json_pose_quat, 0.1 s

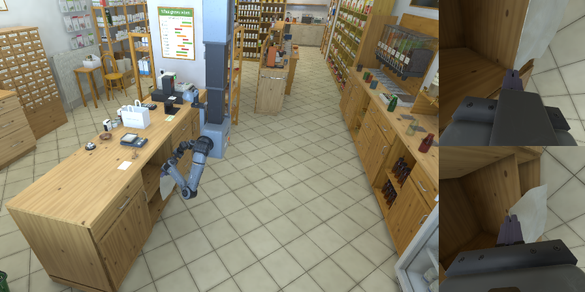R 442 -106 663, 56 0 -83, -83 -1 -56, 2. L 440 146 664, 56 0 -83, -83 -1 -56, 2. Base. Camera -434 1658 2050, 20 -82 -54, -97 -25 2
{"right": {"position": [0.442, -0.106, 0.663], "rotation": [0.206, -0.679, 0.674, -0.206], "gripper": 0.002}, "left": {"position": [0.440, 0.146, 0.664], "rotation": [0.206, -0.680, 0.672, -0.208], "gripper": 0.002}, "base": [0.000, 0.000, 0.000]}

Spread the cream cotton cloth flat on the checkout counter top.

{"right": {"position": [0.442, -0.104, 0.683], "rotation": [0.206, -0.679, 0.674, -0.205], "gripper": 0.000}, "left": {"position": [0.441, 0.147, 0.684], "rotation": [0.206, -0.680, 0.672, -0.206], "gripper": 0.000}}
